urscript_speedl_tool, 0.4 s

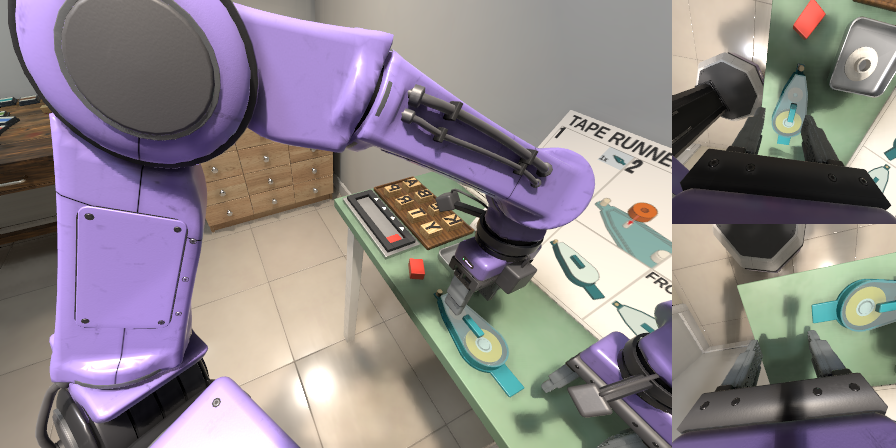R 316 428 97, 0 100 0, -41 0 91, 65. L 209 386 241, 1 100 0, 92 -1 40, 52. Base. Camera 491, 0 69 72, 100 0 0

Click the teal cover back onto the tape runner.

speedl(in_tool([0.000, 0.000, 0.000, 0.00, 0.00, 0.00]), a=5) # right
rq_move(79) # right
speedl(in_tool([0.001, -0.001, -0.002, 0.00, 0.00, 0.00]), a=5) # left
rq_move(115) # left
set_base([0.000, 0.000, 0.000])
